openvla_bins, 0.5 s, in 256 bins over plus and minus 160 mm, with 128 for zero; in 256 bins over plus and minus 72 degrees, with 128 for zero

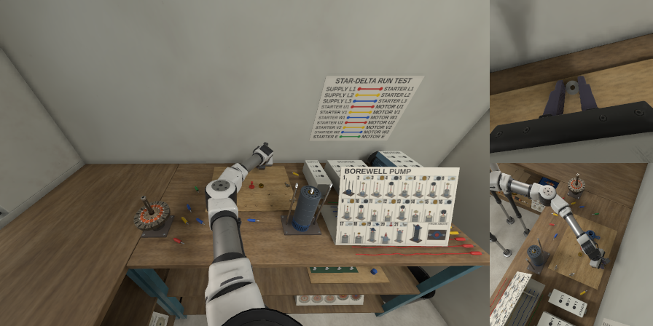R 92 20 983, -1 30 95, 100 0 1, 23. Base. Camera 624, 0 -80 -59

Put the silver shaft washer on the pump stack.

133 115 103 128 128 128 44 128 128 128
